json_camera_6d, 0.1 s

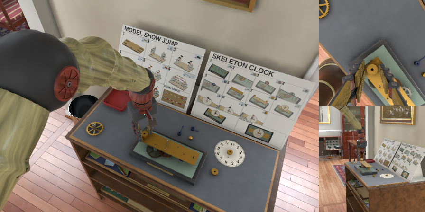R -58 101 935, -1 63 78, 88 -36 31, 33. Base. Camera 895, 1 -64 -77
{"arm": {"position": [-0.058, 0.101, 0.935], "rotation": [-0.475, -0.686, 0.552, 0.880, -0.362, 0.307], "gripper": 0.033}, "base": [0.000, 0.000, 0.000]}

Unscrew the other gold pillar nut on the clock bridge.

{"arm": {"position": [-0.058, 0.100, 0.936], "rotation": [0.029, -0.775, 0.631, 1.000, 0.027, -0.012], "gripper": 0.033}, "base": [0.000, 0.000, 0.000]}
